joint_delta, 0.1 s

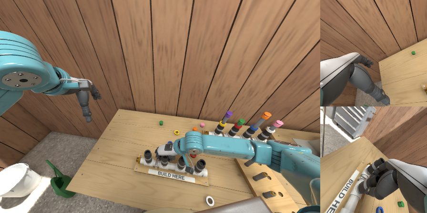R joints 40 44 -74 119 41 -51 8, 336 -76 127, 0 0 -100, 44 90 0, 30, tips 14 24 124, 21 69 125, 4 69 126. L joints 79 41 -51 127 59 -110 67, 441 172 439, 0 0 -100, -100 0 0, 96, tips 15 12 123, 21 -106 124, 4 -106 125. Torso joints 399. Base. Camera 122 -15 701, 72 -13 -68, -17 -98 0

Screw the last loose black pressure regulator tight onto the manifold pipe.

R473493518515442476566485t509551472i499465483m501480491 L500501500501500500501500 B500500500
